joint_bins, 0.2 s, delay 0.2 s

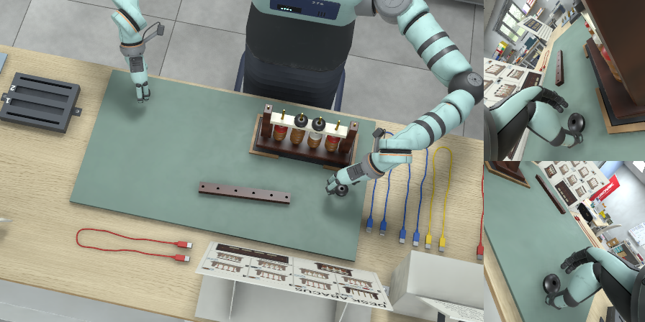R joints 104 126 -95 131 107 -48 24, 433 -385 898, 0 0 -100, 95 31 0, 49, tips 12 8 105, 18 70 105, 3 70 105. L joints 83 66 -52 90 122 -76 -1, 607 180 897, 0 0 -100, -47 88 0, 49, tips 12 -9 104, 18 -70 106, 3 -70 105. Torso joints 131. Base. Camera 1327 0 2583, -40 -5 -92, -18 98 3

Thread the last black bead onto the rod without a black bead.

125 126 125 128 120 134 130 112 128 130 128 128 125 128 128 125 128 128 128 128 128 128 128 128 156 128 128 128 128 128 128 128 128 128 128 128 128 128
